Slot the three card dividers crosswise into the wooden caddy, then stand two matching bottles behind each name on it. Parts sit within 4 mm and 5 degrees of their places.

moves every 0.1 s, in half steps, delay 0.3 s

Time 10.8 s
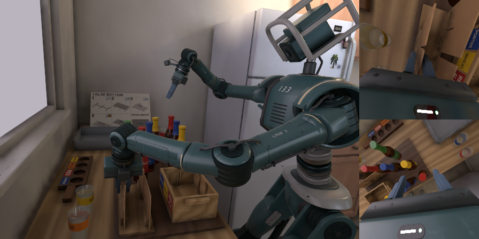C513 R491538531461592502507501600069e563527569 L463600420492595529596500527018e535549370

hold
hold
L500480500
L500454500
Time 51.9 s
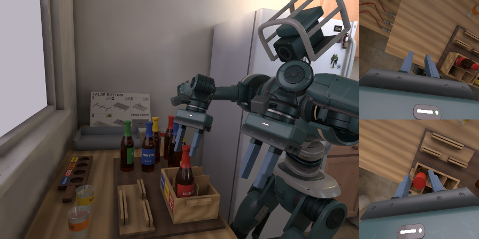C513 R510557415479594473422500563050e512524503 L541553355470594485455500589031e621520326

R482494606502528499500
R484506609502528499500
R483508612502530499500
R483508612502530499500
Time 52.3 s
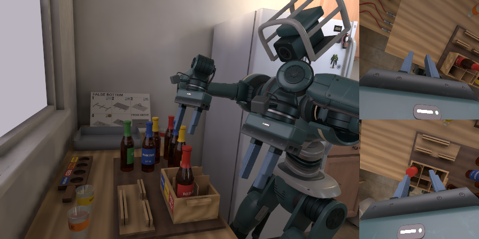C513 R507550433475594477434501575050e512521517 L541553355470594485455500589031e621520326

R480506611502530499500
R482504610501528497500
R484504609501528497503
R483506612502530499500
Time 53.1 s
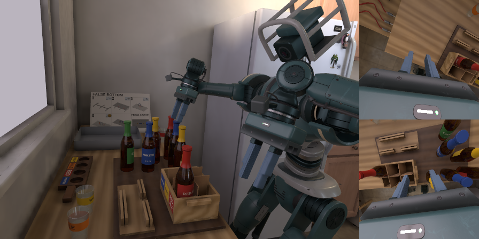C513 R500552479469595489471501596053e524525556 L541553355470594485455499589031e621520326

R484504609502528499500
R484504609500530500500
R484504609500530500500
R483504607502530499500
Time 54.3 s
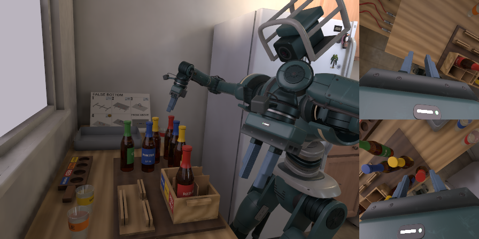C513 R493554532469595505518501598053e557523585 L541553355470594485455500589031e621520326

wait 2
R499520498
R498544496500500500493
R499566498
R499574498500500500494
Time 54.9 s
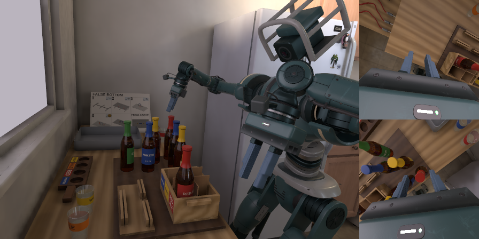C513 R493554532469595505518500598053e557524585 L541553355470594485455500589031e621520326

R500568500
R500552500
R500528500
hold
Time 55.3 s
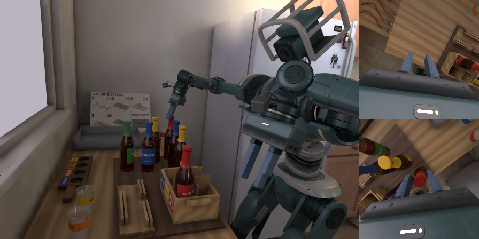C513 R493568532470595505518500598042e559525586 L541553355470594485455500589031e621520326

R500500500
R500500500500500500460
R500500500500500500460
R500500500500500500460
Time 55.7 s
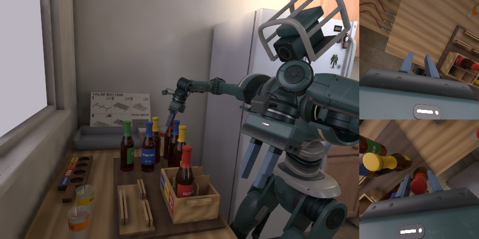C513 R493573532469595505518500598042e559525586 L541553355470594485455500589031e621520326

hold
hold
hold
hold
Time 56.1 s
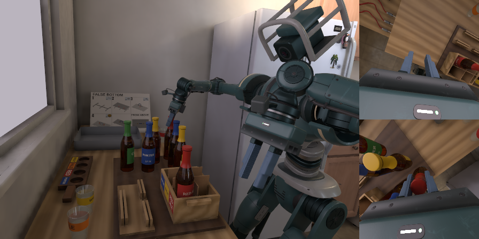C513 R493573532469595505518500598030e559525586 L541553355470594485455500589031e621520326

hold
R500478500
R500454500
R499418498
R502394499
R502384499
R500382500e469484484 Le501500502
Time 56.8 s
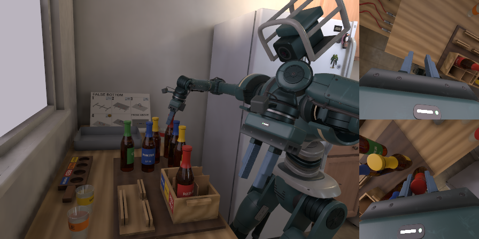C513 R493568532470595505518500598030e558524585 L541553355470594485455500589031e621520326

R500384500
R500388500
R501406497
R501422497e480462483
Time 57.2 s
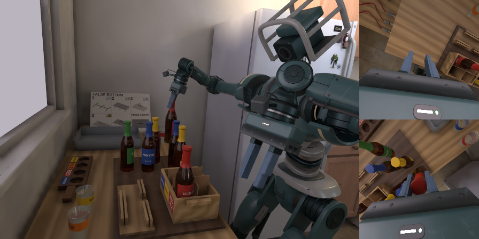C513 R493541532470595506518500598030e552522582 L541553355470594485455500589031e621520326

R501432497e499446494
R504426487498496501500e502432490
R510416468498490501500e498428483
R517418444499482503500e494424474
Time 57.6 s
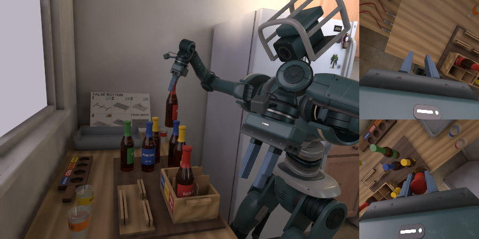C513 R493524532470595506518500598030e547514578 L541553355470594485455500589031e621520326

R524434420501476502500e493426468
R529458402501472502500e491434464
R531476394499470503500e484448461
R534486391498468501500e476458458
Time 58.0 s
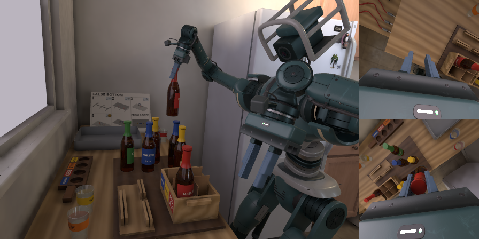C513 R496509521470595502507500600030e545499573 L541553355470594485455500589031e621520326

R534488391500466500500e470462450
R534490391500466500500e470464446
R534492391501466502500e472466440
R534496391501468502500e473468438
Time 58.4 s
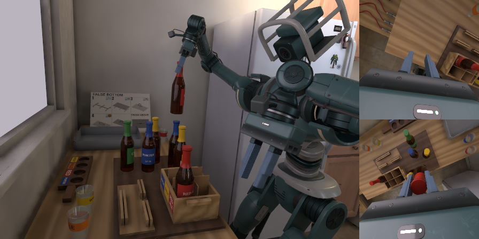C513 R501506501470595495487501599030e541489564 L541553355470594485455500589031e621519326

R534506391500468500500e473472433
R533516393498468501500e474480435
R533524393498468501500e473486433
R533532398500468500500e472492431
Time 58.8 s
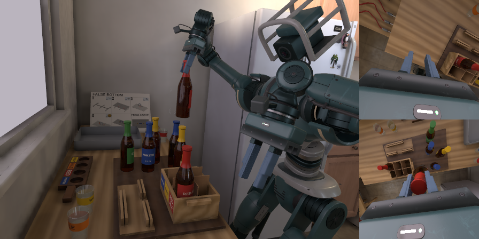C513 R509506476472595488461500592030e535483551 L541553355470594485455500589031e621520326

R530542401500470500500e472496431
R530548404500472500500
R531550406500472500500e468516424
R531550406500472500500e471522421
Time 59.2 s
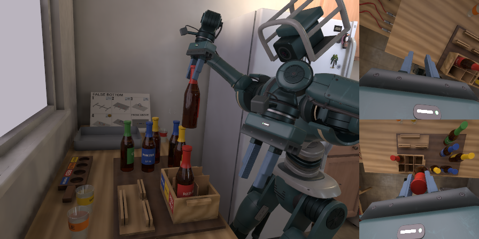C513 R515514454475595482441500581030e529481537 L541553355470594485455500589031e621520326

R531552406500470500500e477520420
R528554409500472500500e482518421
R528558414500474500500e486522424
R522558433500480500500e489524438
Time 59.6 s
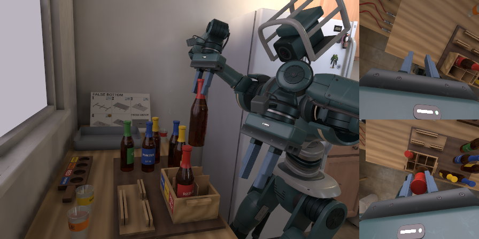C513 R521524436478595478428500569030e523484520 L541553355470594485455500589031e621520326

R513552460500488500500e491522464
R503536485e494516488
R502516499e496508497
R501502502500500500500e499502503
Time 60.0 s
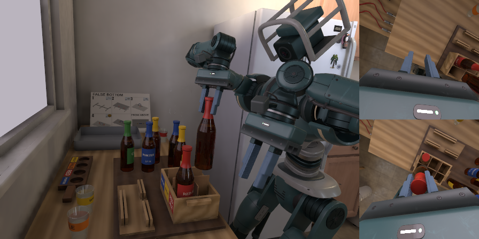C513 R526538419483595474417500556030e520489508 L541553355470594485455500589031e621520326

Re499498503
hold
hold
hold
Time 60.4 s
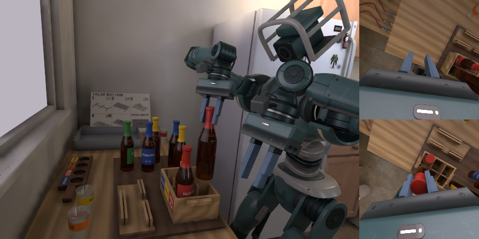C513 R526540419483595474417500555030e520490507 L541553355470594485455500589031e621520326

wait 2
R501510502
R501524502501500497500
R501538502
R499542503
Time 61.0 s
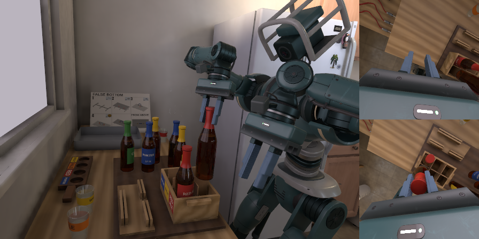C513 R526540419483595474417500555030e519490507 L541553355470594485455500589031e621520326

R501548502502500499500
R501552502
R502560499
R502568499
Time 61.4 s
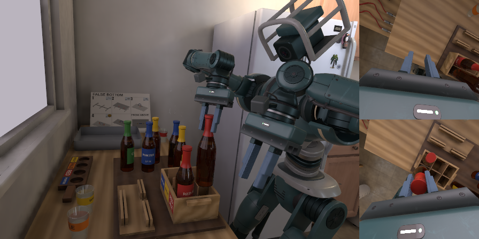C513 R526549419484595474417501555030e518494507 L541553355470594485455500589031e621520326

R503564501
R501554502e495520494
R501538502e497512495
R501524502
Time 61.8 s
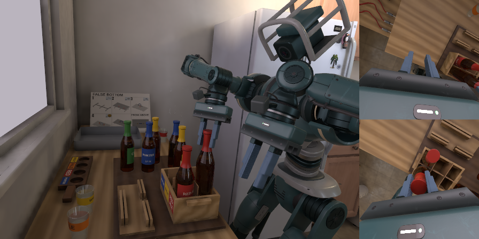C513 R526564419484595475417501555030e515501505 L541553355470594485455500589031e621520326

hold
R500500500
hold
hold
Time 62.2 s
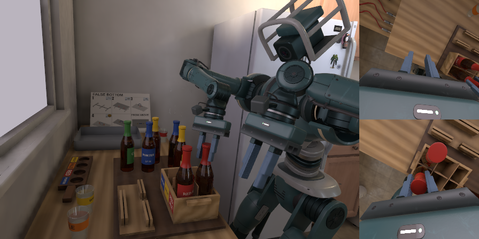C513 R526571419484596475417501555030e515503505 L541553355470594485455500589031e621520326

R500498500500500500511
hold
R501500502
hold
R501498502
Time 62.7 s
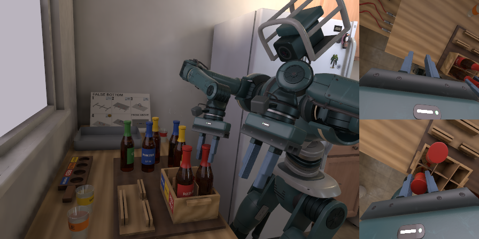C513 R526570419484595475417501555041e515503504 L541553355470594485455500589031e621519326

R500478500
R500452500500500500508
R499422503
R496404513500502500510
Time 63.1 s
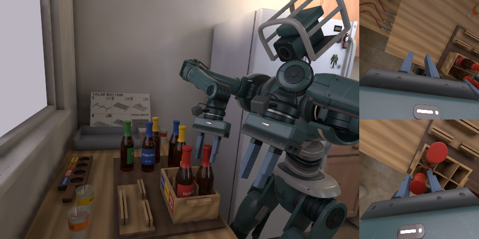C513 R526569419485596475417501555041e515502505 L541553355470594485455500589031e621520326

R485422546500512500500
R472458582500524500500
R463490604500530500500e508488599
R461502612500532500500
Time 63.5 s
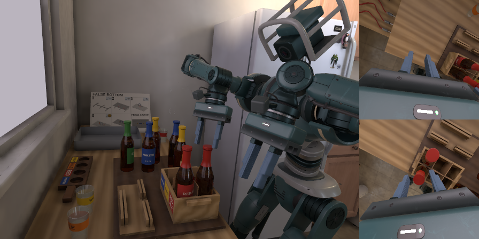C513 R526554421484595475417501556051e517495511 L541553355470594485455500589031e621520326

R463508613500532500500
R463510613503532501503
R463510613503534501500
R462508611500532500500
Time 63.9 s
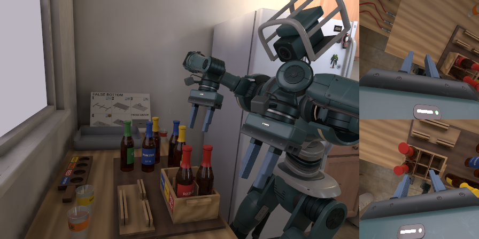C513 R518551446478595479433501574051e519495532 L541553355470594485455499589031e621520326

R462508611500532500500e543522597
R465508608502530499500e546520586
R472506586503526501500
R479504560501518502500
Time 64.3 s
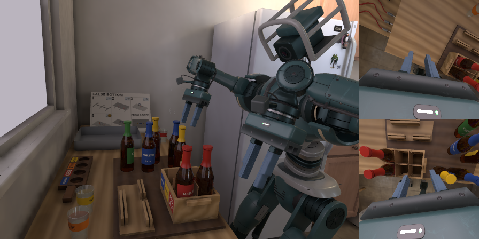C513 R511553466474595484450501586054e527499553 L541553355470594485455499589031e621520326

R489504531
R497502511
hold
hold
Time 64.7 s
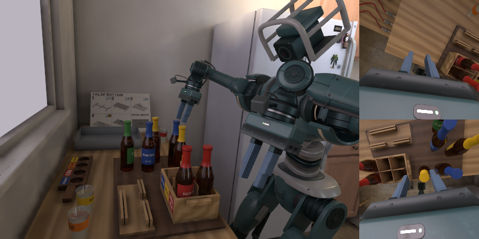C513 R506554483471595489465501594054e533503564 L541553355470594485455500589031e621520326

hold
hold
hold
hold
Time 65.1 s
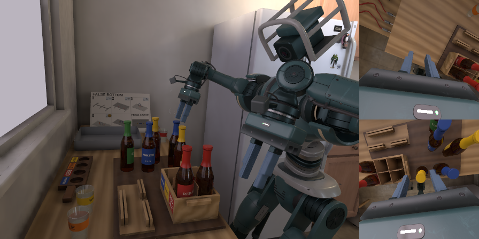C513 R506554483471595489465500594054e533503564 L541553355470594485455500589031e621520326

R500520500
R500542500500502500492
R501566502
R501574502500500500488
R502566499
R500550500500500500500
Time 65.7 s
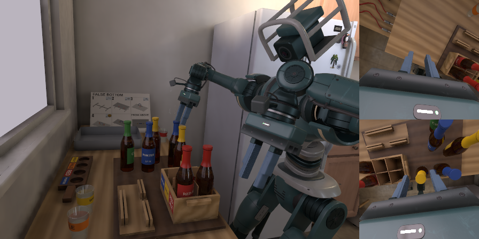C513 R506560483471595489465500594049e532506564 L541553355470594485455500589031e621520326

R500528500
hold
hold
R500500500500500500460
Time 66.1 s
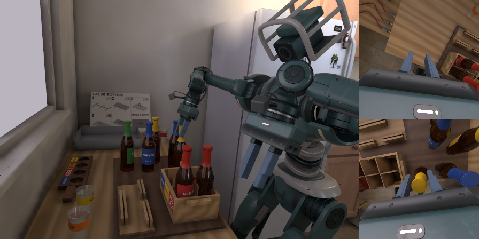C513 R506573483472595489465500594042e531511564 L541553355470594485455500589031e621520326

R500500500500500500460
R500500500500500500460
hold
hold
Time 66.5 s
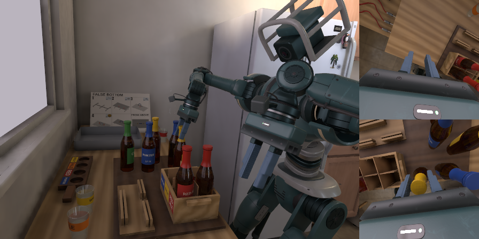C513 R506573483471595489465500594032e531511564 L541553355470594485455500589031e621520326

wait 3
R500478500e504484498
R500454500
R499422498
R502400499
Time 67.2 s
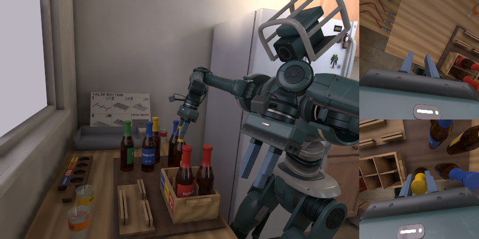C513 R506572483472595489465500594030e531510564 L541553355470594485455500589031e621520326

R499384498
R501388493500498500500e509456491
R499396476500494500500e499452476
R500406455498490501500e491450460
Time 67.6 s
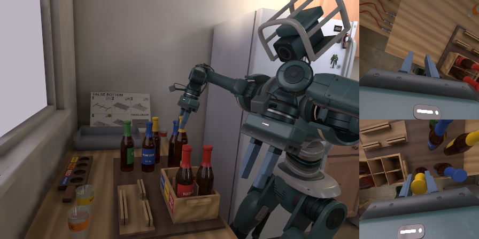C513 R506553483472595489465500594030e533503564 L541553355470594485455500589031e621520326

R499438427498482501500e475458438
R499470402498478501500e464468420
R500492390500474500500e460476408
R499496388500474500500e466480407
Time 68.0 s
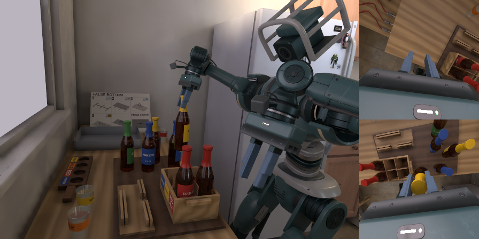C513 R506535475473595487459500591030e531493556 L541553355470594485455500589031e621520326

R500496390500474500500e471484405
R500498390498474501500e476492404
R499504393498474501500e480498407
R499512402498478501500
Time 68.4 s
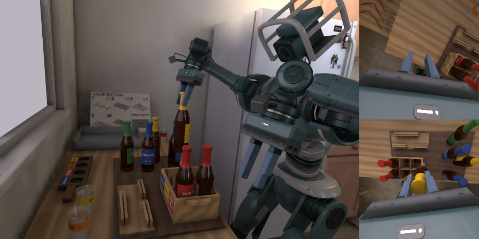C513 R505534454476595483444500583030e523489536 L541553355470594485455500589031e621520326

R500524435500486500500
R500532469500492500500
R497522495
hold
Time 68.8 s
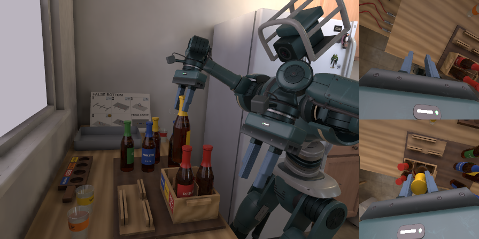C513 R505537432479595479431501572030e519490519 L541553355470594485455500589031e621520326

R501496502
hold
hold
hold
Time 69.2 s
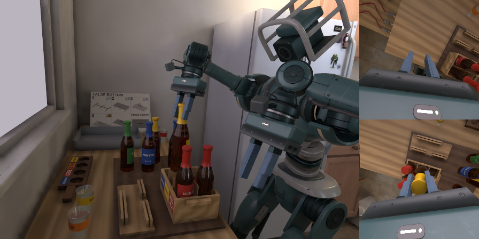C513 R505540431479595478430501571030e519491518 L541553355470594485455500589031e621520326

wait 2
R501510502
R502524504
R502538504
R501544502
R503550501
R502552499
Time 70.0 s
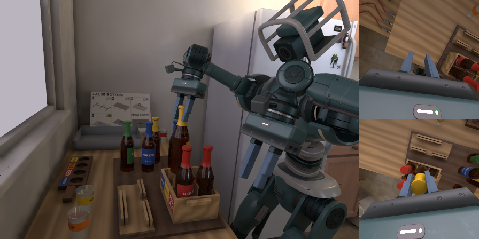C513 R505544431479595478430501571030e518493519 L541553355470594485455500589031e621520326

R500560500
R500568500
R501564502
R503554501e495518494
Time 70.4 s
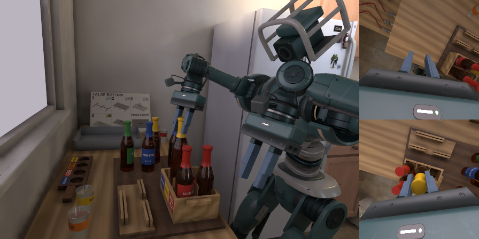C513 R505555431479595478430501571030e516499519 L541553355470594485455500589031e621520326

R503536501
R502522499
R501508502
hold
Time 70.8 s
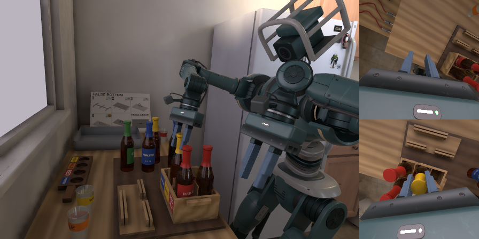C513 R505569431479595478429501571030e514503518 L541553355470594485455500589031e621520326

R501496502
hold
R500500500500500500511
hold
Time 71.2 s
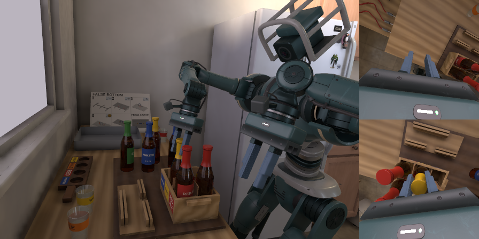C513 R505571431479595478429501571030e514504518 L541553355470594485455500589031e621520326

hold
hold
R500498500
R500478500
R500452500500500500507
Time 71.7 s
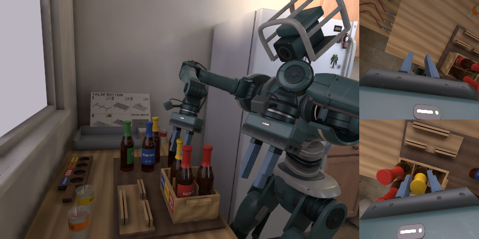C513 R505571431479595478429501571041e514504518 L541553355470594485455500589031e621520326

R499420503
R497406511500504500507
R484422544500512500500
R471456580500522500500
